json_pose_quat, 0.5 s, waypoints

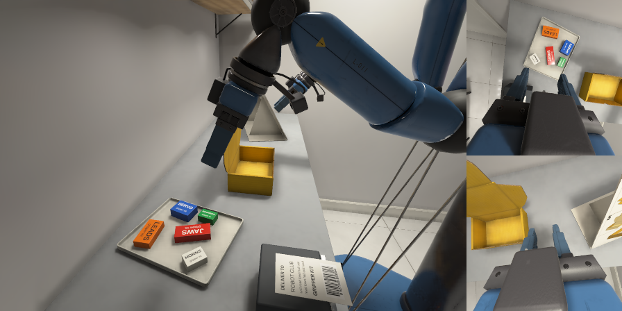R 494 -277 208, 67 0 -75, 0 -100 0, 34. L 607 278 258, 41 -1 -91, 0 -100 1, 61. Base. Camera 514 632 423, 16 -89 -44, -98 -18 0
{"right": {"position": [0.494, -0.277, 0.208], "rotation": [0.002, 0.934, 0.000, 0.357], "gripper": 0.034}, "left": {"position": [0.607, 0.278, 0.258], "rotation": [0.003, 0.977, 0.002, 0.212], "gripper": 0.061}, "base": [0.000, 0.000, 0.000]}

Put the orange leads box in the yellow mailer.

{"right": {"position": [0.491, -0.278, 0.209], "rotation": [0.001, 0.934, 0.000, 0.358]}, "left": {"position": [0.605, 0.277, 0.260], "rotation": [0.003, 0.977, 0.002, 0.214]}, "base": [0.011, 0.008, 0.000]}
